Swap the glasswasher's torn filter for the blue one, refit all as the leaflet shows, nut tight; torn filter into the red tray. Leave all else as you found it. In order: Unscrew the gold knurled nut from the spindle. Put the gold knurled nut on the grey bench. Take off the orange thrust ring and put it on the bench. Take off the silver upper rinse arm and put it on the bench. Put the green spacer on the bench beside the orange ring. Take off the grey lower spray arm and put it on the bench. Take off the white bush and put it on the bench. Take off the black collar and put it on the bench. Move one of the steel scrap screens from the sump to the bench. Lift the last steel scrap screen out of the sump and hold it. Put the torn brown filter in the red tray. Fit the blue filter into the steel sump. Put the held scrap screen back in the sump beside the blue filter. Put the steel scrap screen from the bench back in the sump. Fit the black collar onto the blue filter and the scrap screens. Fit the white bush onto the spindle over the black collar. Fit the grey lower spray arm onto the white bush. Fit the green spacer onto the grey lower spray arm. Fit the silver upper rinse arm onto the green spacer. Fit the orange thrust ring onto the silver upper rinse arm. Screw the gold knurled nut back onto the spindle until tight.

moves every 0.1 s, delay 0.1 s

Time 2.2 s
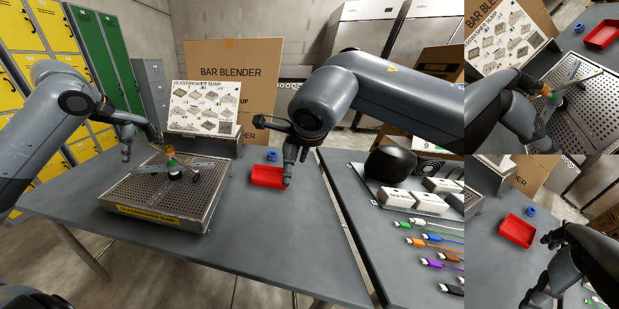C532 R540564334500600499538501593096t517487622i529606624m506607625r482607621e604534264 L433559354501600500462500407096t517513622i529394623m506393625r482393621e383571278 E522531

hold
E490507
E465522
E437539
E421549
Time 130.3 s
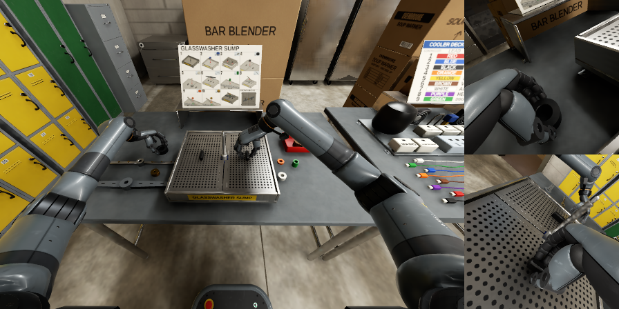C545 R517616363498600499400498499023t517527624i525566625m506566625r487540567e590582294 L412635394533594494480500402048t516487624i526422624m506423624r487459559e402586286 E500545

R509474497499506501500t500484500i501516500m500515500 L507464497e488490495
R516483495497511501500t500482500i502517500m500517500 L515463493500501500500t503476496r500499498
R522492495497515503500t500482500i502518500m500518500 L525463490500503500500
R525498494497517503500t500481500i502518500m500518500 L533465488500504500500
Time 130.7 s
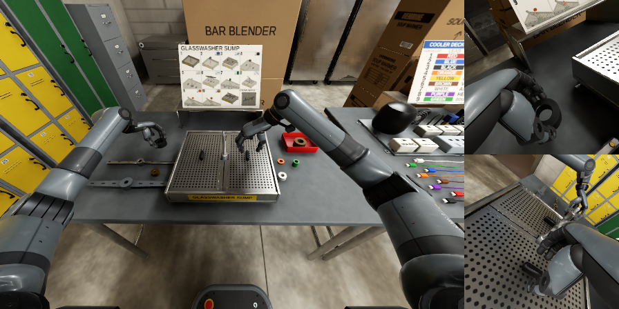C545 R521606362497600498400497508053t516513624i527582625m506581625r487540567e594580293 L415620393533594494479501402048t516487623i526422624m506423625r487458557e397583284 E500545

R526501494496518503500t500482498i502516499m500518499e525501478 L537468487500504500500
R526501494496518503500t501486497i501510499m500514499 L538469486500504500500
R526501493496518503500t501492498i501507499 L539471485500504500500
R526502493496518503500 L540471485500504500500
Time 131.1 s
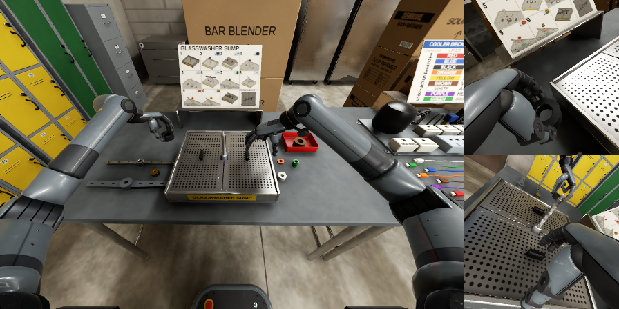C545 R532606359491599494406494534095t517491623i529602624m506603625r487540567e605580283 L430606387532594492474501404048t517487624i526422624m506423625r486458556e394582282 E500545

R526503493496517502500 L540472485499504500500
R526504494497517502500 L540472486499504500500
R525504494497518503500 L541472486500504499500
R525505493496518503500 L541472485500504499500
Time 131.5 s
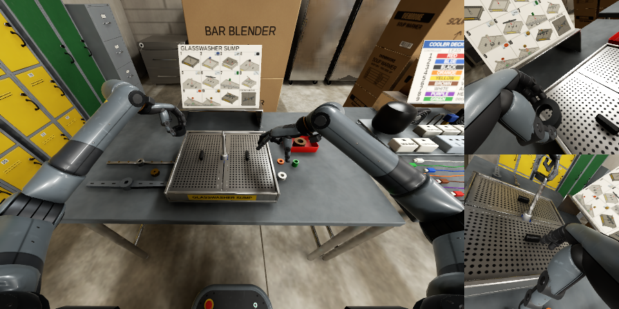C545 R543607356486599492419493559096t517487622i529606624m506607624r487540567e613581272 L448593381531595490468500405048t517487624i526422624m506423625r486458556e395580284 E500545

R524506493496518503500 L540472485500504500500
R523507494496518502500 L541473485500504500500
R520510495496518502500 L543478484500504500500
R517513496497518503500 L545485484500504500500
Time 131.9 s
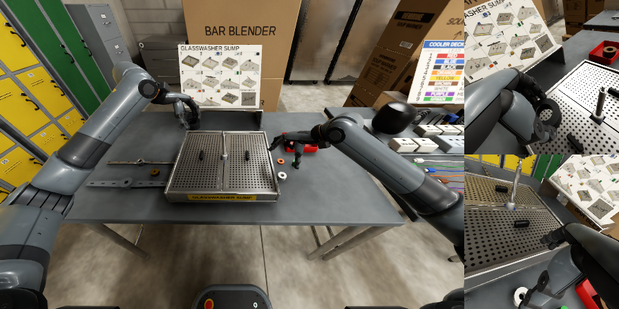C545 R554610353479597491439494579096t517487622i529606624m506607624r487540567e619580260 L466581374531594489463501407048t517487624i526422624m506423625r486458556e399578289 E500545

R514516496497517503500 L545491484500504500500
R511518497496517502500 L544496484500504500500
R507521498496518502500 L536499487500503499500
R503522498497517502500 L524500491500502499500
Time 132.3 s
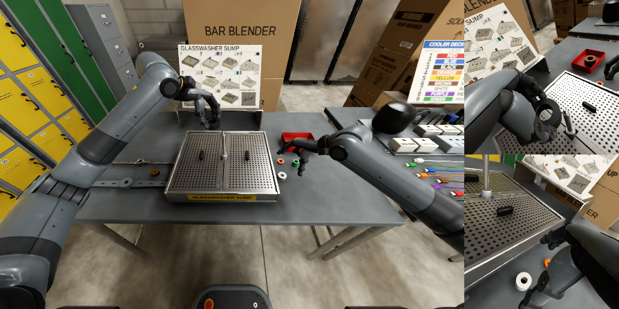C545 R560616351473596492463497593096t517487622i529606624m506607624r487540567e621581252 L486576366530595487457501410048t517487624i526422624m506423625r486458556e406577295 E500545

R501518499498513502500 L511500495
R500513499498509501500 L503500498
R500507500499505500500 L500500500
hold
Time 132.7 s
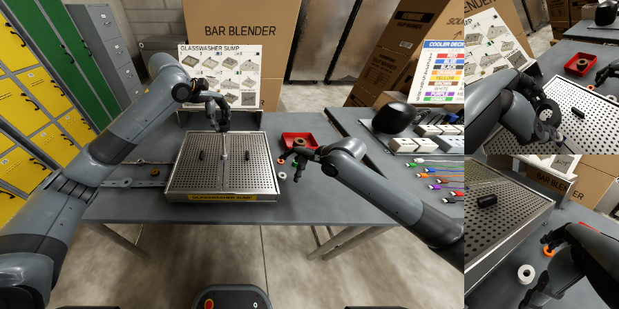C545 R561624351469595495483500599096t517487622i529606624m506607624r487540567e620585249 L493576364530594486456501410048t517487624i526422624m506423625r486458556e409577296 E500545

hold
hold
Rm500499500
Rm500485500
Rm500453486
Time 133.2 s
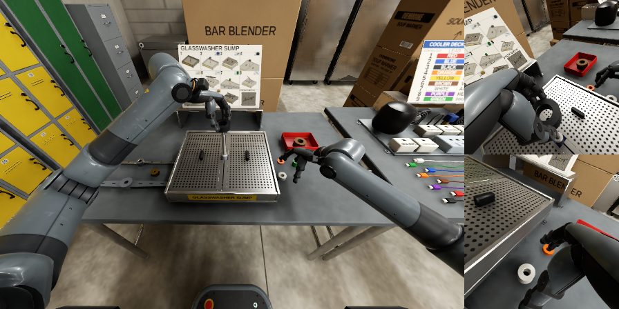C545 R561625351469595495485500599096t517487622i529606624m506606624r487540567e620586249 L493576364530594486456501410048t517487624i526422624m506423625r486458556e409577296 E500545

Rm500445467
Rm500456454
Rm500480464
hold
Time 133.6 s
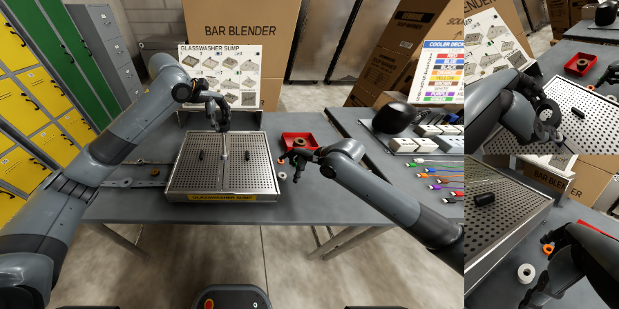C545 R561625351469595495485500599073t517487622i529606624m506547586r487540567e620586249 L493576364530594486456501410048t517487624i526422624m506423625r486458556e409577296 E500545

Rm500499494
Rm500500498
Rt500505502i500494502 L500502501
Rt500511502i499489502 L501507502
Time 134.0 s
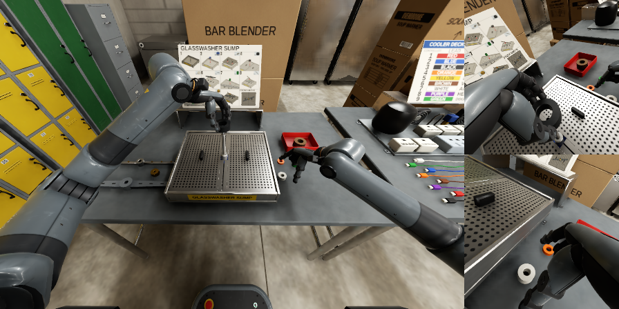C545 R561625351469595495485500599072t517487622i529606624m506544575r487540567e620586249 L493577364530594486456501410048t517487624i526422624m506423625r486458556e409577296 E500545

Rt500511501i499489501 L501513502
Rt500510501i499489500 L501516502
Rt499511500i499491499 L500521501
Rt499512500i499490500 L500525500
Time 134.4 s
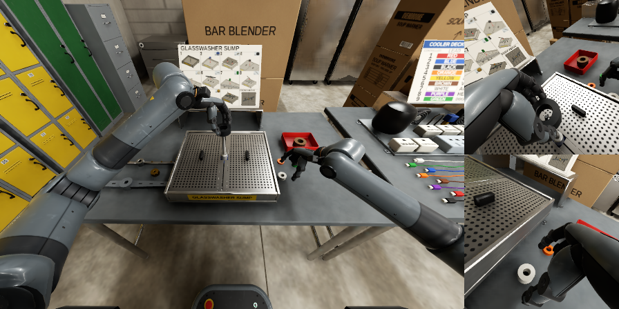C545 R561625351469595495485500599052t517500624i528591625m506544575r487540567e620586249 L493583365530594486456501410048t517487624i526422624m506423625r486458556e409580295 E500545

Rt500511500i499489500 L500532499
Rt500509500i499495500 L500538500
Rt500503500i499496500 L500540500
Rt500502500i500497500 L500537500
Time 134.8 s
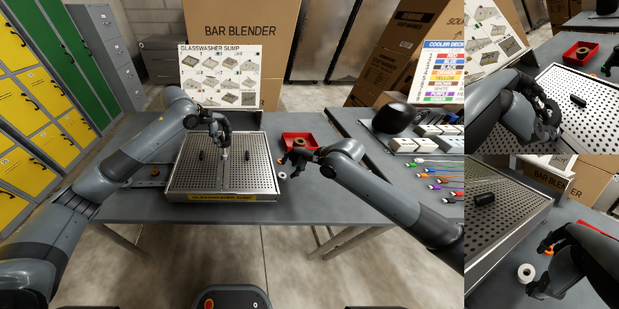C545 R561625351469595495485500599034t517512624i527581625m506544575r487540567e620586249 L493598365530594486456501410048t517487624i526422624m506423625r486458556e408586291 E500545

L500532500e498509492
Rt500502500 L500526500
R498504499t500501500i500496500 L499521500
R493512500t500508499i499491498m500500498r500500498 L500519500t501475496i499512499r500499500
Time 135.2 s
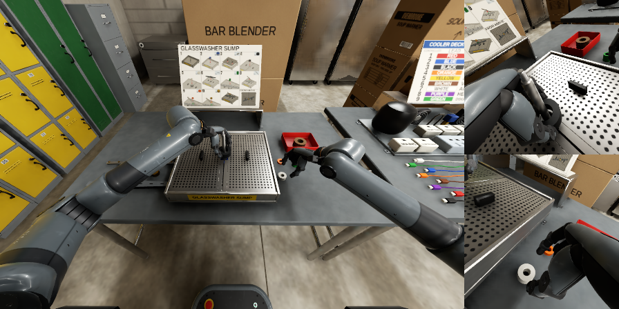C545 R561625351469595495485500599031t517514624i526578625m506544575r487540567e620586249 L493610365530594487455501410048t518488624i526423624m506424624r486458556e407591287 E500545

R492518501t500501500i500498500m500500499r500500499 L501517501
R494518501i500503500m500500501r500500501 L500506501
R497517500m500500501r500500501 L499503500500500501500
R499515501
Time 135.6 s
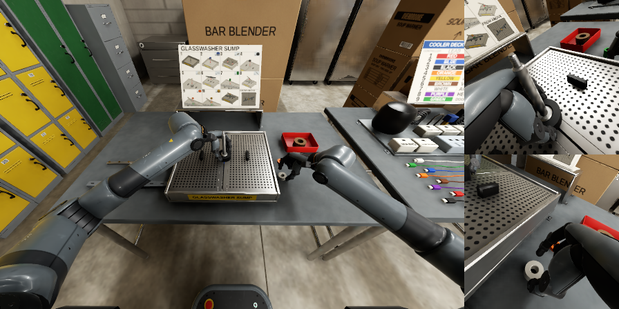C545 R558632351469595495485500599027t517516624i526576625m506544575r487540567e618589249 L493615365530594487456501410048t517488624i526423625m506424624r486457556e407593286 E500545

R500512501
hold
hold
hold
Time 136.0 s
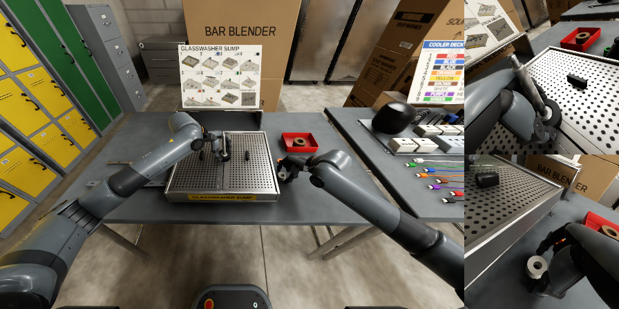C545 R558636351469595495485500599029t517515624i526577625m506544575r487540567e617591249 L493615365530595487455501410048t517488624i526424625m506424624r486457556e407593286 E500545

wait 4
R500501502
hold
hold
R500500500
Rt500507500i500495500 Lt500487499i500505500m500506499
R500501501 L500501500t500501500i500501500m500501500
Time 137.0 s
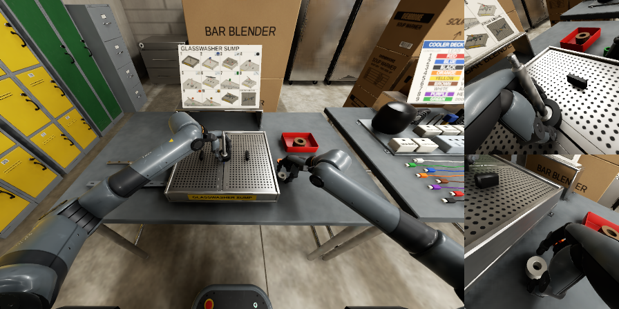C545 R558636351469595495485500599029t517515624i526577625m506544575r487540567e617591249 L493615365530595487455501410048t517488624i526424625m506424624r486457556e407593286 E500545

Ri500495500 L500500500i500499500m500499500
Rt500505500i500495500 Lt500501500i500499500m500499500
Rt500505500i500495500 Lt500501500i500498500m500498500
Rt500505500i500495500 Lt500502500i500497500m500497500
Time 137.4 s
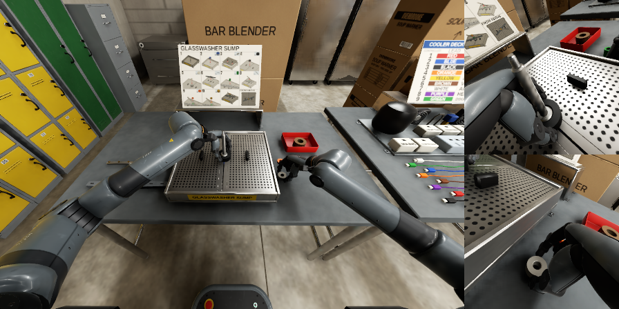C545 R558636351469595495485500599020t517521624i526572625m506544575r487540567e617591249 L493615365529595486455501410052t517491624i526422625m506423625r486457556e407593286 E500545

Rt500503499i500497499 Lt500507500i501490500m500489500r500502504
Rt500509498i499492498m500500498r500500498 Lt500505500i501491500m500491500r500503506
Rt501515496i499486496m500500497r500500497 Lt500502500i501494500r500502507
Rt501516496i499485496 Lt500499500r500501506
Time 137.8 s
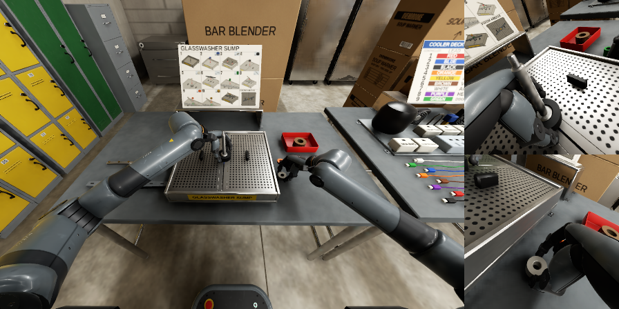C545 R558636351469595495485500599018t517522624i526570625m506544575r487540566e617591249 L493615365529595486455501410065t517495624i527414625m506414625r487459559e407593286 E500545

Rt502514497i499487497m500500497r500500497 Lr500500504
Rt501508498i499491498m500500497r500500497 Lr500500503
Rt502507499i500493499m500500497
R500494500m500500497r500500497 L498493501
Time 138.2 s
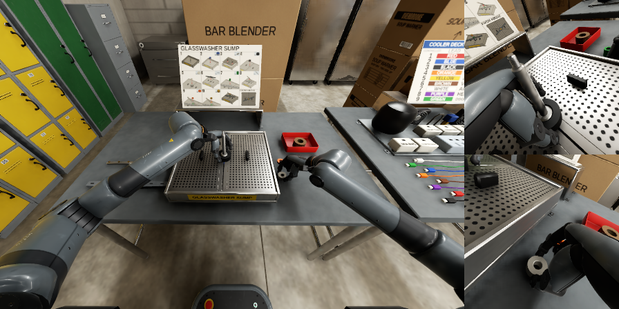C545 R558636351469595495485500599016t516524623i526569625m506544571r487540562e617591249 L493615365529595486455501410066t517495624i527412625m506412625r487460566e407593286 E500545

R500482499t502507499m500500497 L494481503
R500469499m500500497r500500497 L486473507
R499462499500499500500 L474474511
R496457501500498500500m500500497r500501498 L461481510
